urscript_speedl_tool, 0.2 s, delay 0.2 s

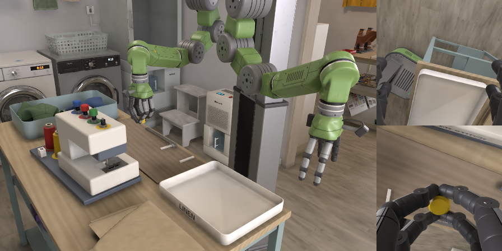R -175 470 1167, 0 100 1, -86 0 51, 0, tips 19 -6 146, 18 7 145, -18 7 145, -18 -6 145. L 350 424 737, 0 100 0, -61 0 -79, 126, tips 18 74 147, 18 -74 147, -18 -74 147, -18 74 147. Base. Camera 1422, 1 39 92, 100 -1 0

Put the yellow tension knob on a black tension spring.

speedl(in_tool([0.235, 0.003, -0.163, -0.02, 0.02, -0.69]), a=5) # right
rq_move(255) # right
set_thumb([0.000, 0.000, 0.000]) # right
set_index([0.000, 0.000, 0.000]) # right
set_middle([0.000, 0.000, 0.000]) # right
set_ring([0.000, 0.000, 0.000]) # right
speedl(in_tool([-0.001, 0.002, 0.000, 0.00, 0.00, 0.00]), a=5) # left
rq_move(0) # left
set_thumb([0.000, 0.000, 0.000]) # left
set_index([0.000, 0.000, 0.000]) # left
set_middle([0.000, 0.000, 0.000]) # left
set_ring([0.000, 0.000, 0.000]) # left
set_base([0.000, 0.000, 0.00])
